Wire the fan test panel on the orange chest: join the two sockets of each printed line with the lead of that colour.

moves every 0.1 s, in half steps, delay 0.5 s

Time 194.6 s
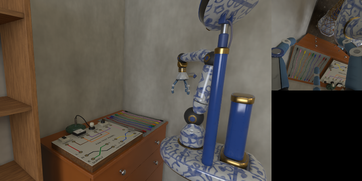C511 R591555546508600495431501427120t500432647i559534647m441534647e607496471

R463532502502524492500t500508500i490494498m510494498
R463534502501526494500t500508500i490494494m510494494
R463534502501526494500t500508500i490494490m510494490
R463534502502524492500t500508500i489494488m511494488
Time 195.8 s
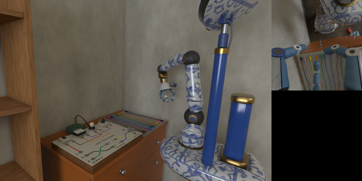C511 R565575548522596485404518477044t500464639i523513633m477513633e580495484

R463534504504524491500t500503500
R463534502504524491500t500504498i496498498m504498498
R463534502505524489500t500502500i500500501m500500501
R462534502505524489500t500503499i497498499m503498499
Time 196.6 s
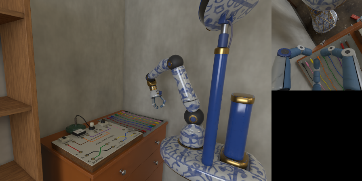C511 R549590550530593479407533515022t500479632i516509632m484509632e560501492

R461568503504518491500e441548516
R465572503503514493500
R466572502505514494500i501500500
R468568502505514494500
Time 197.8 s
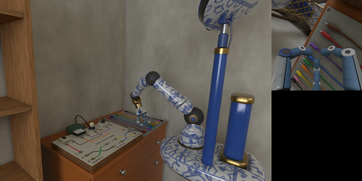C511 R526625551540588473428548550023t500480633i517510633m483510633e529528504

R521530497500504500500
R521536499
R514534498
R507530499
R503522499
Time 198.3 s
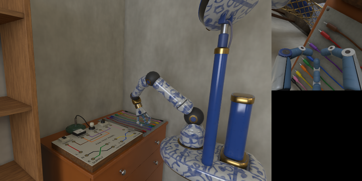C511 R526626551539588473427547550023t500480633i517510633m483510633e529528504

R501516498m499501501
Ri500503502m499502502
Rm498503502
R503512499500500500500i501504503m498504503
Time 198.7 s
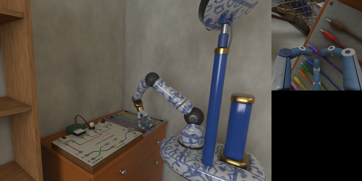C511 R530633551539588473428547551023t500480633i517510633m483510633e528530506

Rt500503501i499503503m501502503
R500500500t500501500i499502501m501501501
R500488500t500503499i496500499m504500499
R503490495t500506497i493497496m507497496
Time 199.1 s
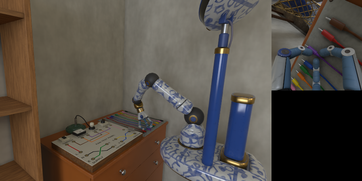C511 R530634551538588473428547551022t500479632i517507631m484507631e528531506

R507498490
R505510494i495497498m505497498
R501516498t500498503i504503504m495503504e491510500
Rt500497503m493504505e492510498
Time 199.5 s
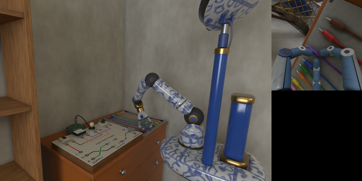C511 R530634551538588473428547551020t500481632i516509632m485508632e528530506

Rt500501504i503503504m499502506
Rt500502503m498503505
Rm499501501
R500510500t500502503m498502500
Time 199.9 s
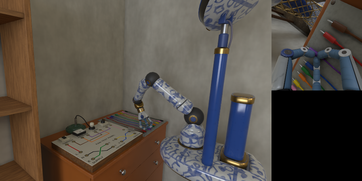C511 R531634550538588473428547551006t500486629i510504628m491504627e529529505

hold
hold
hold
Rt500502502
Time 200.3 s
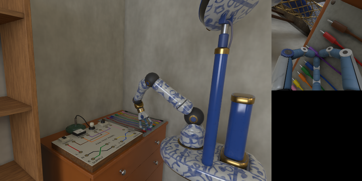C511 R531634549538588473428547551012t500486630i513508632m488506633e528530505

hold
Rt500498502i498499499m502499499
Rt500500501i496497497m505497497
Rt500502499i493496495m507496495
Rt500503500
Ri496498498
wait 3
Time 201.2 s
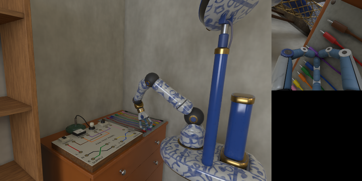C511 R531634550538588473428547551010t500486630i511506631m489506631e528530505

hold
R500482500
R500452500503500504500
R504420497506500510500t500503500i496498497m505498498
R507398494513500515500m505498498
R508390493516500518500i495498498
R508390493515500520500t500502500i495498497m505497497
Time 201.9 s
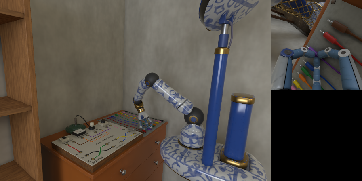C511 R531634549538588473428547551008t500487629i510505631m490506630e528530505

R507388494515500520500i494498497e587432448
R507388494517500521500t500501500m506498497e593440449
R506390492517500521500t500501500i494498497
R508390493515500520500
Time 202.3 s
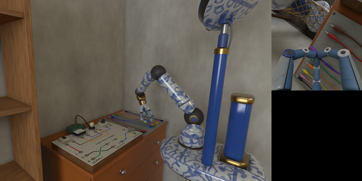C511 R532615549530593480425537554004t500490629i509504630m491505630e536518498

R507390494515500520500t500502500
R504390495517500521500i493498496m507498496
R492394503517500521500
R475404515517500521500
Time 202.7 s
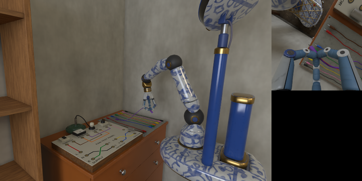C511 R533591548514599492420516558003t500491629i509503631m491504631e557502487

R453424529517500521500t500502500m507497496
R439444540515500520500
R431464547512498517500
R428480550511498514500t500502499i492497495
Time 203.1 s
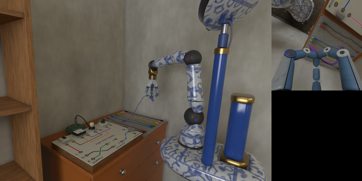C511 R534566547497600505419495559002t500492630i509504632m491504632e582495480

R426486549512500512500m508497495
R426490549512500512500
R425490551511500514500
R429486546509500513500
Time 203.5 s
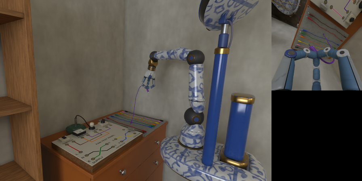C511 R523551554482597516421476557002t500492630i509504632m491504632e585494479

R447466523508500511500
R465444494506500507500
R482428472
R495424460e504496486
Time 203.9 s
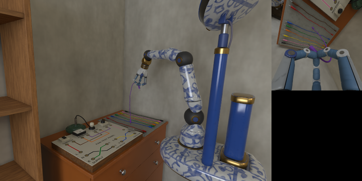C511 R507547565474594524424465554002t500492630i509503632m491504632e570497483

R500422453
R501428447498500499500
R501446432494500495500
R500464411489500490500
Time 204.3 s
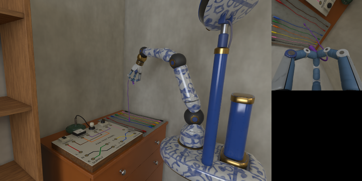C511 R497538568468591528426458553001t500493630i509503632m491504632e562499486

R499480395486498487500
R500492389485498486500
R501498390485500486500
R502504393485500486500
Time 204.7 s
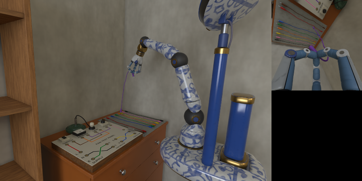C511 R497522557468591527426458553001t500493630i509503632m491504632e563498483

R502520399487498490500
R501538410493500492500
R501550419
R494558429498500499500
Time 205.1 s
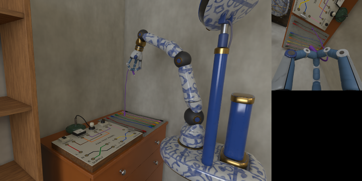C511 R497518534477595518423470556001t500493630i509503632m491504632e567497479

R475568450502500505500
R455580470507502508500
R439584484510504511500
R430582493511504514500
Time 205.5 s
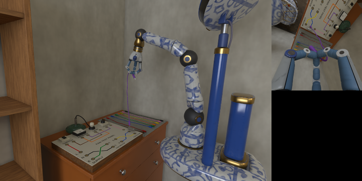C511 R497523513483598512421479558001t500493630i509503632m491504632e574495475

R427580496513504515500
R421578493513506515500
R417574487513506515500
R417572483514504518500e443516466
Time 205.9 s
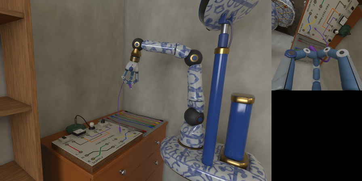C511 R490539503480597516423474558001t500493630i509503632m491504632e580494475

R417570483514504518500
R416570482514504518500
R415570484514504518500
R416570482514504518500
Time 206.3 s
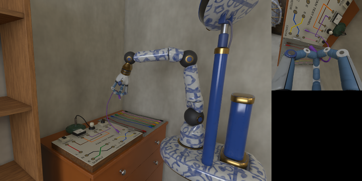C511 R473557502471592526428461558001t500493630i509503632m491504632e572496471

R416572480512504517500
R417572485512504517500
R424576493512504517500
R435580502511502514500
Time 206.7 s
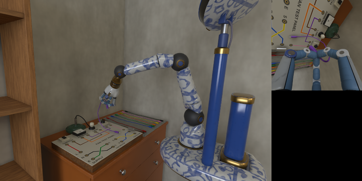C511 R454572498462585536436448556001t500493630i509503632m491504632e558500463

R449584514508502511500
R463580522506502510500
R474566523
R482548518502500505500
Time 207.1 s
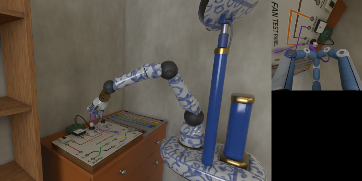C511 R436588494455577545444436553001t500493630i509503632m491504632e542511453

R492526512
hold
R502500501
hold
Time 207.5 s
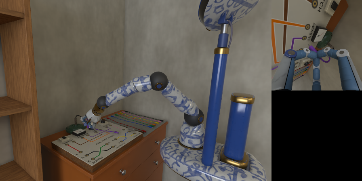C511 R426605497451571550450429550001t500493630i509503632m491504632e529525446

R499502502
R502508505503498499500
R506516507506498496500
R504520506
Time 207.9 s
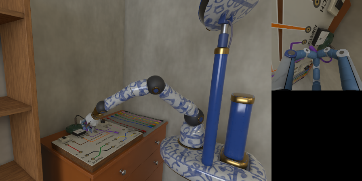C511 R424610499449570551451428550001t500493630i509503632m491504632e525530446

R502520505
R501514507
R499508506
R500506504
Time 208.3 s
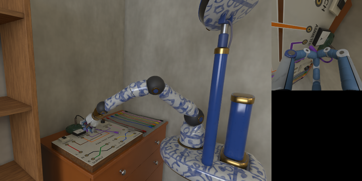C511 R424611499449569551450428548001t500493630i509503632m491504632e525530445

R499508502
R499508502
hold
hold
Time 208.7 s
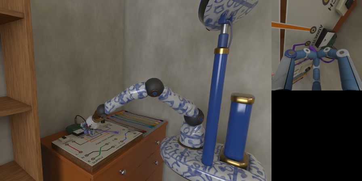C511 R424615501450569552450428547001t500493630i509504632m491504632e524533444

hold
hold
R500502500
R500500500
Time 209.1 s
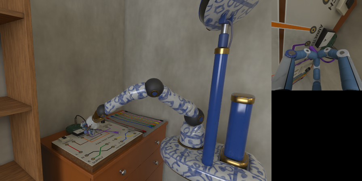C511 R424615501450569552450428547001t500493629i509505632m492505632e523533445

R500500496501500498500
R501504494500500496500
R498506499
R499510506
R500512504
R501514503
